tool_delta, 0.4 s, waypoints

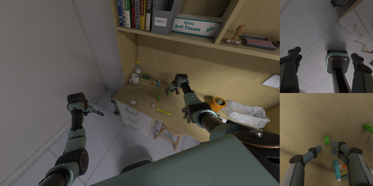R 294 693 606, -8 96 26, -96 -1 -29, 24, tips 0 -21 146, 12 20 147, -12 20 147. L -366 670 325, 0 100 0, 96 0 28, 126, tips 0 75 145, 12 -74 147, -12 -74 147. Camera 1512, 0 76 65, 100 0 0

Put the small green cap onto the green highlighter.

R509501530500500501500i500500500m500500500 L500500500500500500500
